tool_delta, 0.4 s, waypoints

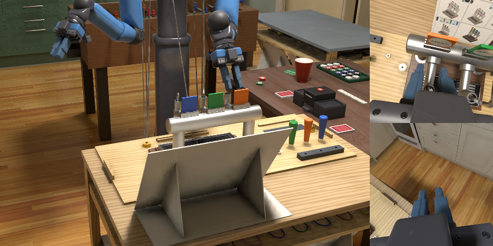R -443 497 1684, -33 64 -69, -90 0 44, 16. L 165 561 1550, 22 84 -49, -91 0 -41, 28. Base. Camera 838, 0 41 91, 100 -1 0

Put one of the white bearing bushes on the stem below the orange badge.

R500500500 L510433519511495482500 B500500500
